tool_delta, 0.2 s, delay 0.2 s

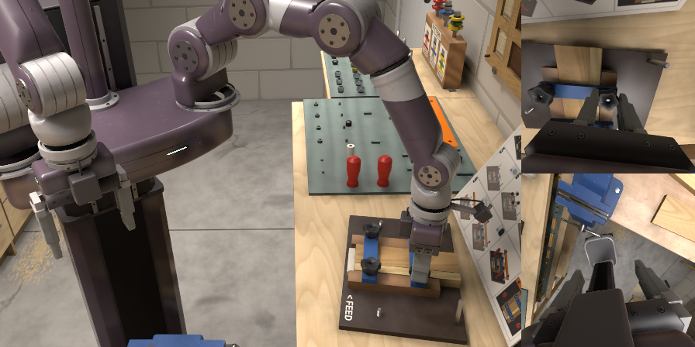R -258 468 591, 0 100 0, -84 0 -55, 94. L 265 700 744, 0 100 0, -30 0 -95, 35. Base. Camera 1630, -2 54 84, 100 4 0

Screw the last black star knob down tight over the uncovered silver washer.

R500500500 L500500501500500491514 B500500500
